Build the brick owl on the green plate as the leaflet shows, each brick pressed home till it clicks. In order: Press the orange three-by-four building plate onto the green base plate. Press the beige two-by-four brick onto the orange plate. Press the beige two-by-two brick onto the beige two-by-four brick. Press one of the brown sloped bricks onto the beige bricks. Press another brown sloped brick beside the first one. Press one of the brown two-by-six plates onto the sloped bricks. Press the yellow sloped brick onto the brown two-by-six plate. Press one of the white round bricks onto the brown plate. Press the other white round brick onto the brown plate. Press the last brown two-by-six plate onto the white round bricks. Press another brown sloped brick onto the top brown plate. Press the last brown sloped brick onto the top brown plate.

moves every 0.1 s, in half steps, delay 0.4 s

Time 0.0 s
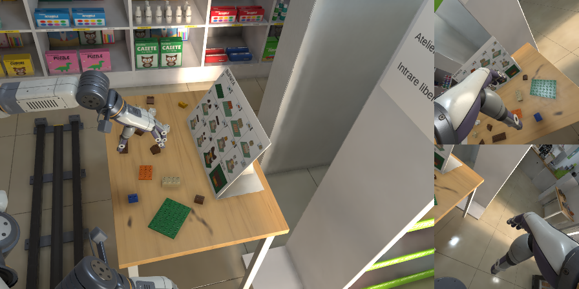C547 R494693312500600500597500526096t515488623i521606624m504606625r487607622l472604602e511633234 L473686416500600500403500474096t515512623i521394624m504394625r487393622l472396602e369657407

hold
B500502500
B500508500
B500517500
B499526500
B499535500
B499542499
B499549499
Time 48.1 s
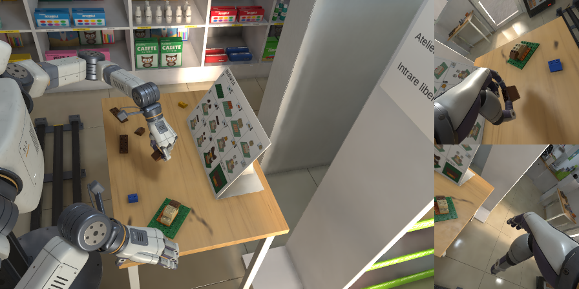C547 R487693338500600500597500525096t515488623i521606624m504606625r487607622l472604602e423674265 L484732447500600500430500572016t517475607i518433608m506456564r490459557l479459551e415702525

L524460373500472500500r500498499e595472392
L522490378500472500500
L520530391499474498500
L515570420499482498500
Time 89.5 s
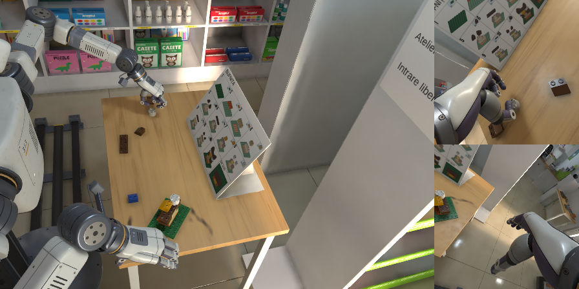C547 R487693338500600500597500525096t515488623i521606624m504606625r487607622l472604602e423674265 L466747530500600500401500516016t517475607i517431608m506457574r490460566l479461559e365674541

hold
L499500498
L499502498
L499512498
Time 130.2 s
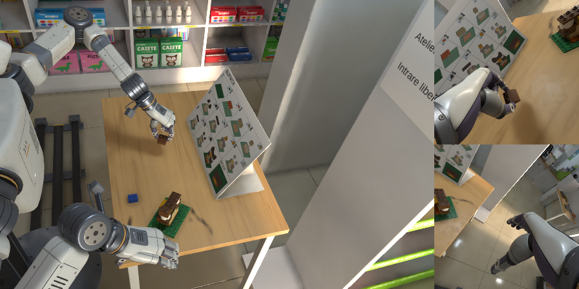C547 R487693338500600500597500525096t515488623i521606624m504606625r487607622l472604602e423674265 L484735468500600500402500520016t515475624i516434625m506455563r490458556l478458551e407666534

L535484372500512500500e594488411
L532486380500512500500e579492414
L529490395497510499500e562494423
L525494413497508499500e548498432
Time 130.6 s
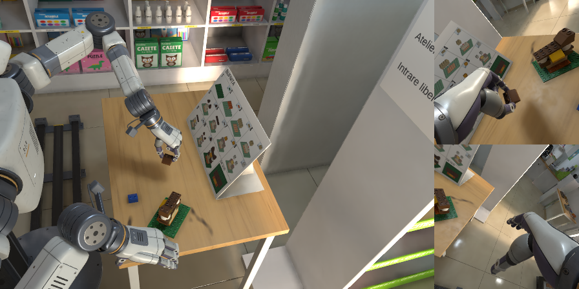C547 R487693338500600500597500525096t515488623i521606624m504606625r487607622l472604602e423674265 L492731440500600500404500530016t515475624i516434625m506455563r490458556l478458551e429662519

L519500432499508498500e537504445
L511510460e523510466
L503516485e511512486
L501512497e504512495
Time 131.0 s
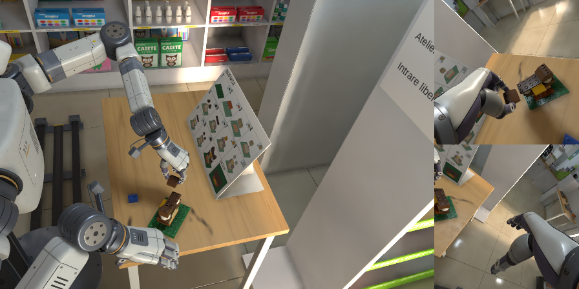C547 R487693338500600500597500525096t515488623i521606624m504606625r487607622l472604602e424675265 L498728418500600500407500537016t515475624i516434625m506455563r490458556l478458551e444660502

Lt503479494r500499500
hold
hold
L498502501502498499500
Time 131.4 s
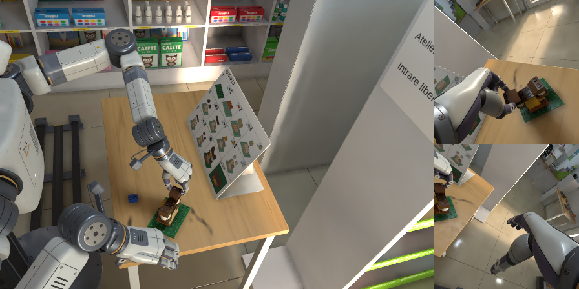C547 R487693338500600500597500525096t515488623i521606624m504606625r487607622l472604602e423674265 L499731412500600500408500539016t515475624i516434625m506455563r490458556l478458551e447662497

L497504504504496498500
L496506502504498498500
L498508501
L500508500
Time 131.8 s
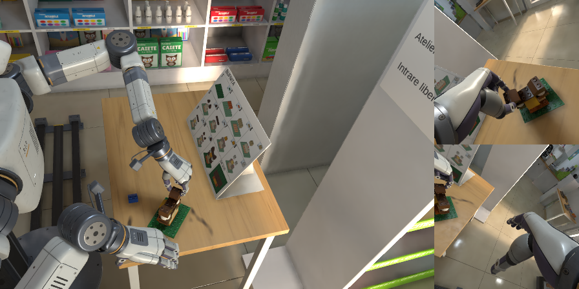C547 R487693338500600500597500525096t515488623i521606624m504606625r487607622l472604602e423674265 L499731412501600501407501538016t516475624i516434626m506455563r490457556l478458551e447662497

L500506500
L500506500
hold
hold
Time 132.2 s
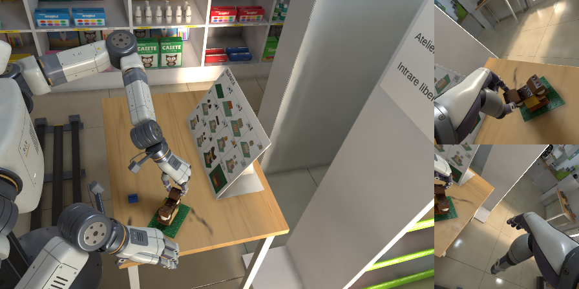C547 R487693338500600500597500525096t515488623i521606624m504606625r487607622l472604602e423674265 L499732413502600502407501537016t516475624i516434626m506455563r490457556l478458551e447663497

L501508502
L501514502
L500520500
L500526500
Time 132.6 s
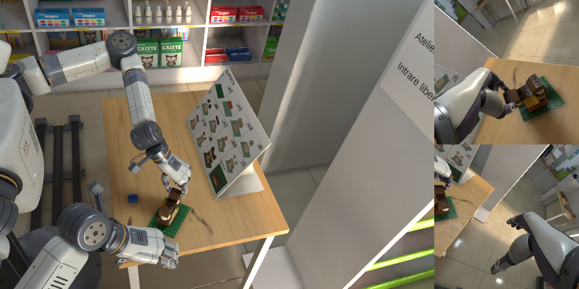C547 R487693338500600500597500525096t515488623i521606624m504606625r487607622l472604602e423674265 L499733413502600502407501537016t516475624i516434626m506455563r490457556l478458551e447663497

hold
L501520502
L501512502
L501508502
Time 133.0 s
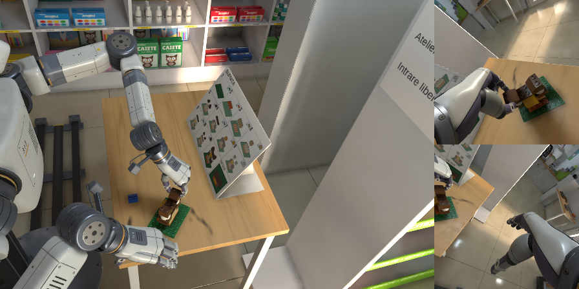C547 R486693338500600500597500525096t515488623i521606624m504606625r487607622l472604602e423674265 L499734412502600502407501537015t516475624i515434625m506455563r490457556l478458551e447664497

L501504502
L501500502
hold
hold
L500506500
